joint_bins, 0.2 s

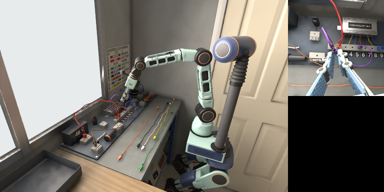R joints -22 8 -3 97 -13 52 7, 556 134 213, 44 -4 -90, 27 -95 18, 12. Torso joints 231. Base. Camera 47 1017 678, 35 -85 -40, -92 -39 3

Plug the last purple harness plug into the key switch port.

113 139 130 129 113 106 182 0 128 128 128 128
